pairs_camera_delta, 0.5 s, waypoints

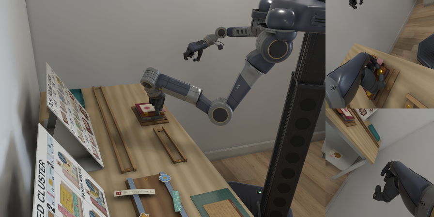R 162 -280 1708, -32 71 62, -92 -7 -40, 20, tips 16 23 106, 17 72 107, 6 44 74, -10 40 66, -21 39 59. L -17 22 1325, -5 90 44, -23 42 -88, 8, tips 20 -30 107, 18 -62 108, 7 -45 63, -10 -43 56, -22 -42 51. Base. Camera 639, 4 -90 -44

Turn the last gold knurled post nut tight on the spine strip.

R: position x=+0 y=+0 z=+0 grip=-1 thumb thumb_x=+0 thumb_y=+0 thumb_z=+0 index index_x=+0 index_y=+0 index_z=+0 middle middle_x=+0 middle_y=+0 middle_z=+0 ring ring_x=+0 ring_y=+0 ring_z=+0 little little_x=+0 little_y=-1 little_z=+0 | L: position x=-1 y=+1 z=+2 rotation rx=-0.6 ry=+15.9 rz=+7.3 grip=-8 thumb thumb_x=-1 thumb_y=-17 thumb_z=-10 index index_x=+4 index_y=+18 index_z=-11 middle middle_x=+0 middle_y=+1 middle_z=+1 ring ring_x=+0 ring_y=+0 ring_z=+0 little little_x=+1 little_y=+1 little_z=+0 | base forward=+0 left=+0 turn_left=+0.0
